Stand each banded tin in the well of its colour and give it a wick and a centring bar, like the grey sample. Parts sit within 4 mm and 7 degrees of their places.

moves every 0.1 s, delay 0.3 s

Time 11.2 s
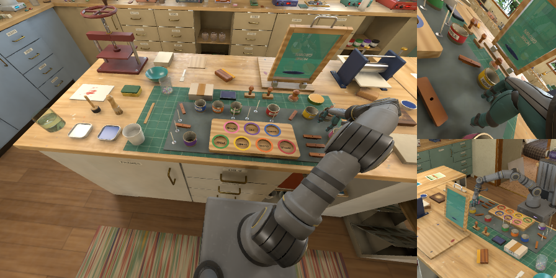C554 R632632365500600500484500599051t512506606i518568609m503572607e578568294 E506554

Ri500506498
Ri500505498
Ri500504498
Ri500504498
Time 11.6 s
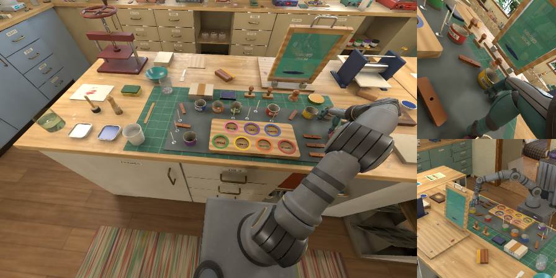C554 R632632365500600500484500599068t512498605i518579607m503580605e578568294 E506554

Ri500504498
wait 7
R500493500
R500486500
R500479500
R500476500
R500478500
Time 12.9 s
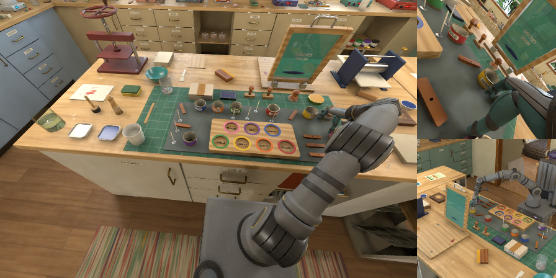C554 R631630365500600500484500599069t512498605i517580607m503580605e578568294 E506554

R500482500
hold
hold
R500499500
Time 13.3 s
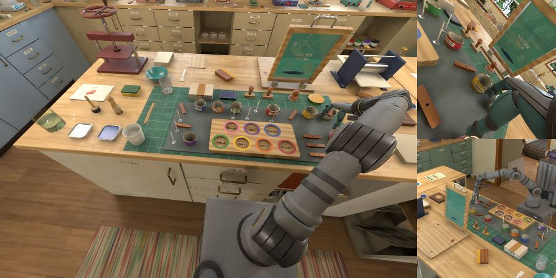C554 R632623365500600500484500599069t512498605i517580607m503580605e577566293 E506554

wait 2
R503497495
R506494489
R513493478
R517495471
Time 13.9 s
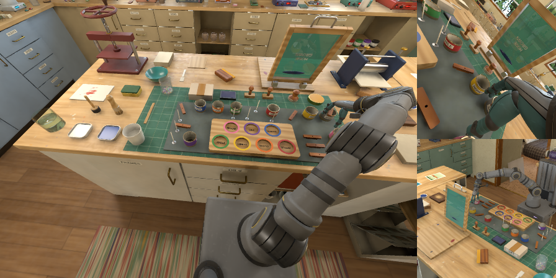C554 R632621365500600500484500599069t512498605i517580607m503580605e577566293 E506554

R519498468
R517501470
R513504477
R508506485499499499500
